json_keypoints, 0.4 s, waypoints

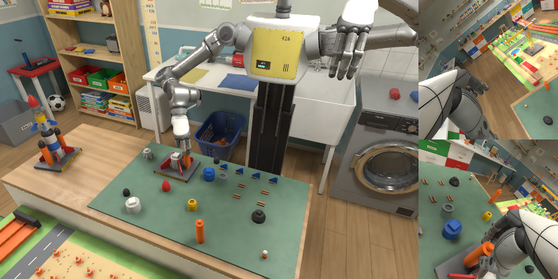R 566 -247 135, 0 0 -100, 87 50 0, 21, tips 15 31 134, 26 68 136, 7 67 135, -11 47 60. L 631 237 595, 0 0 -100, -100 0 0, 104, tips 9 10 133, 25 -112 135, 7 -113 135, -11 -113 131. Base. Camera 1328 197 830, -74 -32 -59, -39 92 -1
{"right": {"points": [566.0, -246.3, 255.0, 548.3, -256.8, 135.1, 583.6, -236.6, 135.0], "thumb": [15.3, 30.7, 133.9], "index": [25.8, 67.7, 135.6], "middle": [6.9, 67.3, 135.2], "ring": [-10.9, 46.7, 60.5]}, "left": {"points": [631.6, 237.1, 715.4, 569.5, 237.1, 595.6, 693.2, 237.0, 595.3], "thumb": [8.8, 10.0, 133.1], "index": [24.9, -112.5, 134.8], "middle": [6.5, -112.6, 135.3], "ring": [-11.3, -113.3, 131.3]}, "base": [0.0, 0.0, 0.000]}

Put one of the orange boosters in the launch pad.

{"right": {"points": [567.9, -246.5, 245.2, 556.7, -253.3, 125.2, 579.1, -240.5, 125.2], "thumb": [16.0, 40.8, 131.1], "index": [24.5, 61.5, 134.2], "middle": [6.7, 62.6, 132.9], "ring": [-10.9, 46.8, 60.5]}, "base": [0.1, 0.0, 0.000]}
